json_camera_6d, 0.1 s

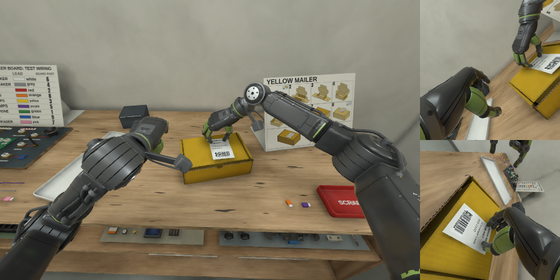R 28 -3 625, -5 60 80, -99 4 -10, 39, tips 15 19 125, 21 73 126, 4 74 125, -13 74 122, -27 76 109. L -137 9 471, -9 35 93, -12 93 -36, 45, tips 15 -6 125, 15 -88 126, 6 -43 74, -10 -41 65, -22 -39 59. Base. Head -2 39. Camera 483, 0 -78 -63
{"right": {"position": [0.028, -0.003, 0.625], "rotation": [0.093, 0.802, -0.590, -0.994, 0.042, -0.100], "gripper": 0.039, "thumb": [0.015, 0.019, 0.125], "index": [0.021, 0.073, 0.126], "middle": [0.004, 0.074, 0.125], "ring": [-0.013, 0.074, 0.122], "little": [-0.027, 0.076, 0.109]}, "left": {"position": [-0.137, 0.009, 0.471], "rotation": [0.988, 0.144, 0.046, -0.118, 0.925, -0.360], "gripper": 0.045, "thumb": [0.015, -0.006, 0.125], "index": [0.015, -0.088, 0.126], "middle": [0.006, -0.043, 0.074], "ring": [-0.010, -0.041, 0.065], "little": [-0.022, -0.039, 0.059]}, "base": [0.000, 0.000, 0.000], "head": [-0.037, 0.679]}

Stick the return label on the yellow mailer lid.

{"right": {"position": [0.029, 0.008, 0.633], "rotation": [0.094, 0.794, -0.600, -0.994, 0.046, -0.096], "gripper": 0.045, "thumb": [0.021, 0.017, 0.125], "index": [0.022, 0.079, 0.127], "middle": [0.004, 0.074, 0.125], "ring": [-0.013, 0.074, 0.122], "little": [-0.027, 0.077, 0.109]}, "left": {"position": [-0.186, 0.005, 0.466], "rotation": [0.977, 0.215, 0.006, -0.196, 0.897, -0.396], "gripper": 0.044, "thumb": [0.015, -0.006, 0.125], "index": [0.015, -0.088, 0.126], "middle": [0.006, -0.044, 0.074], "ring": [-0.010, -0.041, 0.065], "little": [-0.021, -0.040, 0.059]}, "base": [0.000, 0.000, 0.000], "head": [-0.036, 0.679]}
